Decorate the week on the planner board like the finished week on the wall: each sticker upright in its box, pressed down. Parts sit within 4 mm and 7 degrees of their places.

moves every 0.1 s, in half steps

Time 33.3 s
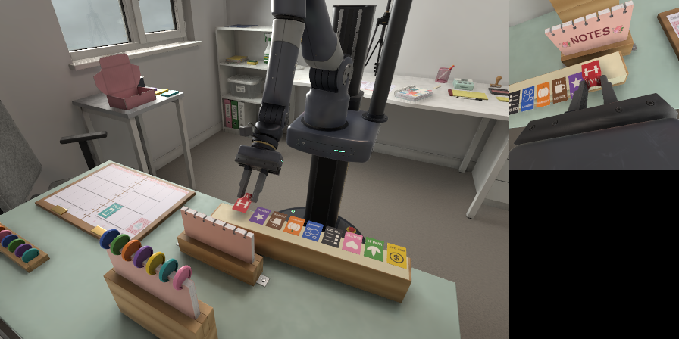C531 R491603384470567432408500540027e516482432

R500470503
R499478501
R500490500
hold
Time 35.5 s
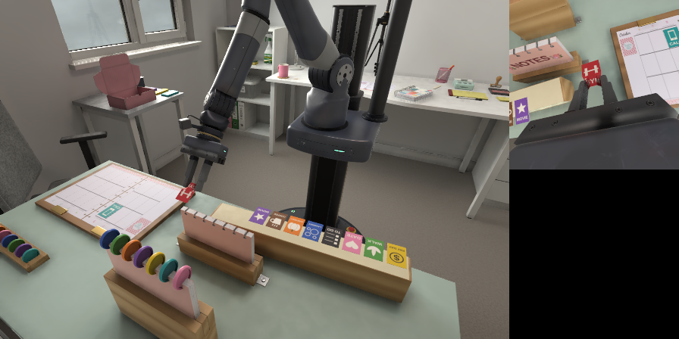C531 R455603393470576443410496543027e504482446

hold
hold
B500497500
B499487500
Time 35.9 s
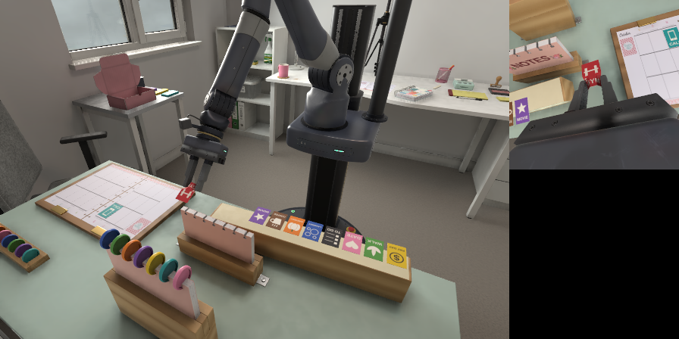C531 R455603393470576443410496543027e504482446

B498472499
B498458498
B497449498
B496443498
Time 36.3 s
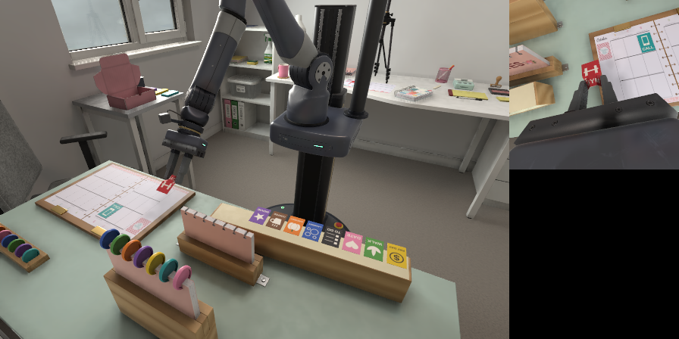C531 R437603404469576443410496543027e489482455

B496442498
B497443498
B497449498
B498457499
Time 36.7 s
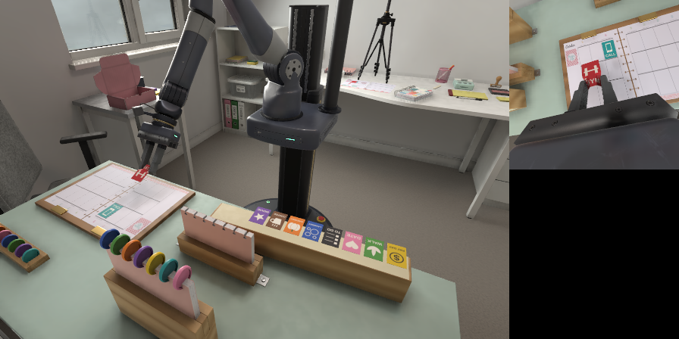C531 R416603417469576443410496544027e468482468

B498470499
B499485499
hold
hold
